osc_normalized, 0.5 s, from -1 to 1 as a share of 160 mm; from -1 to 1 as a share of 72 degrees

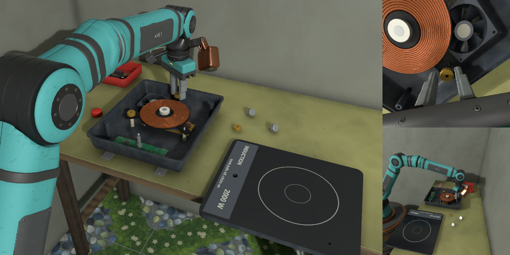R 836 345 54, 0 0 -100, 12 99 0, 31. Base. Camera 175 -365 639, 57 56 -59, 71 -70 1

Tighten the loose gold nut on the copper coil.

[0.004, 0.002, 0.001, 0.001, 0.002, 0.812, 0.44, 0.000, 0.000, 0.000]
